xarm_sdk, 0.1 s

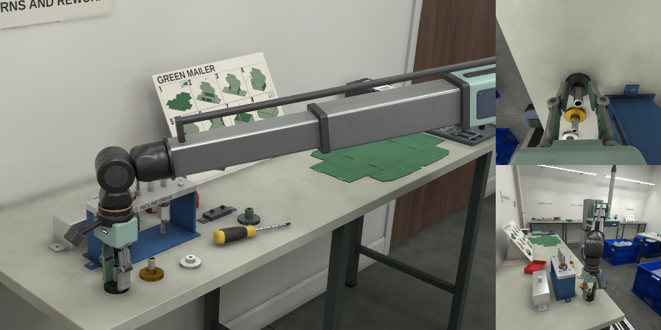R 873 -530 803, 0 0 -100, 0 -100 0, 33. Camera 1678 520 1581, -69 -62 -38, -68 73 5
arm.set_servo_cartesian([872.8, -529.7, 803.4, -180.0, -0.1, 0.0])
arm.set_gripper_position(296)

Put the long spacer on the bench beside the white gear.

arm.set_servo_cartesian([872.8, -529.7, 815.3, -180.0, 0.0, 0.0])
